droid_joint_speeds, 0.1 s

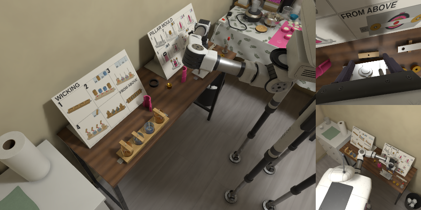R joints -12 100 100 107 83 78 -74, 604 -317 54, 0 0 -100, -34 -94 0, 83. Torso joints 631. Base. Camera 528 782 961, 18 -58 -79, -96 -30 0

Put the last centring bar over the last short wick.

[0.00, -0.01, 0.02, 0.00, 0.02, -0.01, 0.00, 0.25, 0.000, 0.000, 0.000, 0.00]
